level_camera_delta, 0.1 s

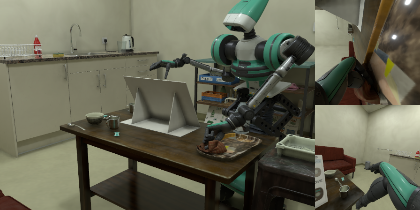R 6 228 1987, -54 69 -48, -84 -51 20, 96, tips 15 -12 123, 21 106 124, 4 106 125, -12 107 122, -28 104 102. L 214 461 1169, -42 74 -52, 77 -1 -63, 0, tips 5 -56 116, 22 -27 112, 6 -47 64, -10 -43 56, -22 -42 50. Base. Camera 1092, 0 22 98, 100 0 0

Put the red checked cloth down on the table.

R500500500t500500500i500500500m500500500r500500500 L513501522500500500500t512494499i499496504m501501499r500500500l500500500 B500500500
